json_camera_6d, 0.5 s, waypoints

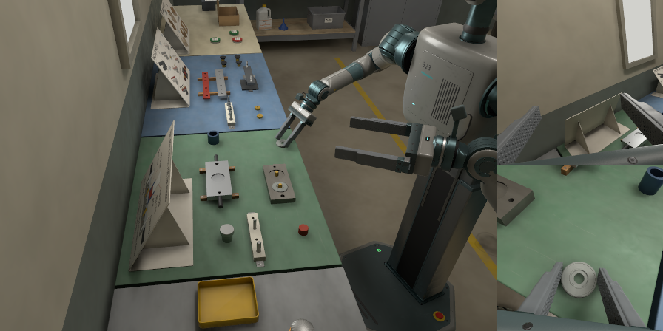R 147 -109 1716, -57 79 24, -46 -54 70, 56. L 214 -62 846, -91 -20 37, 41 -51 75, 128. Base. Camera 1829, 0 -79 -61
{"right": {"position": [0.147, -0.109, 1.716], "rotation": [-0.683, -0.292, -0.669, -0.459, -0.541, 0.705], "gripper": 0.056}, "left": {"position": [0.214, -0.062, 0.846], "rotation": [-0.041, -0.835, -0.549, 0.412, -0.515, 0.752], "gripper": 0.128}, "base": [0.000, 0.000, 0.000]}

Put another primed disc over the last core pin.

{"right": {"position": [0.143, -0.110, 1.688], "rotation": [-0.676, -0.295, -0.675, -0.459, -0.549, 0.699], "gripper": 0.047}, "left": {"position": [0.214, -0.062, 0.846], "rotation": [-0.041, -0.834, -0.550, 0.412, -0.515, 0.751], "gripper": 0.128}, "base": [0.000, 0.000, 0.000]}
